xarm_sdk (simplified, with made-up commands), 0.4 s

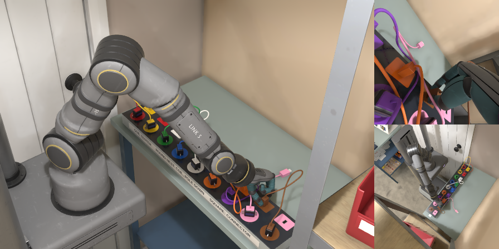R 403 -263 914, 6 -23 -97, 98 -18 10, 2, tips 8 29 104, 13 50 106, 6 37 53. Base. Camera -251 -778 1838, 48 59 -65, 78 -62 1
arm.set_servo_cartesian([403.3, -263.4, 914.3, 173.8, 12.1, 78.4])
arm.set_gripper_position(24)
arm.move_thumb(8.1, 28.8, 103.9)
arm.move_index(13.1, 49.9, 105.5)
arm.move_middle(5.8, 37.5, 52.8)
base.move(0.0, 0.0, 0.0)

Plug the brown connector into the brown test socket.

arm.set_servo_cartesian([403.6, -264.0, 914.4, 173.8, 12.1, 78.4])
arm.set_gripper_position(199)
arm.move_thumb(12.7, 15.7, 104.8)
arm.move_index(12.5, 63.0, 105.3)
arm.move_middle(4.8, 36.4, 61.9)
base.move(0.0, -0.2, 0.0)
